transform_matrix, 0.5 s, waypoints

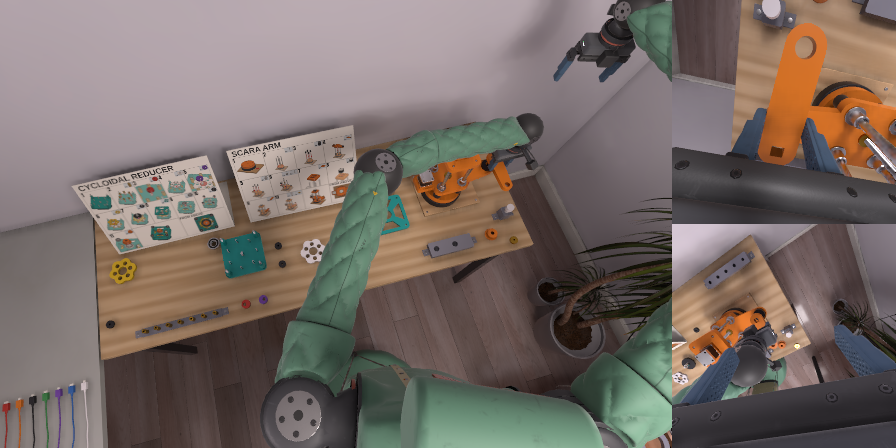R 945 -406 517, 0 0 -100, 5 -100 0, 110. L 851 -311 192, 0 -1 -100, -33 94 -1, 40. Base. Camera 170 178 1329, 35 3 -94, 8 -100 0
right matrix: 0.999 0.053 0.002 0.945 0.053 -0.999 -0.001 -0.406 0.002 0.001 -1.000 0.517; gripper: 0.110
left matrix: -0.944 -0.329 0.000 0.851 -0.329 0.944 -0.008 -0.311 0.002 -0.007 -1.000 0.192; gripper: 0.040
base: 0.000 0.000 0.000

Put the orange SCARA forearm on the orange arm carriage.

right matrix: 0.998 0.058 -0.001 0.945 0.058 -0.998 -0.004 -0.406 -0.001 0.004 -1.000 0.518
left matrix: -0.944 -0.329 0.001 0.851 -0.329 0.944 -0.007 -0.310 0.002 -0.007 -1.000 0.190; gripper: 0.030
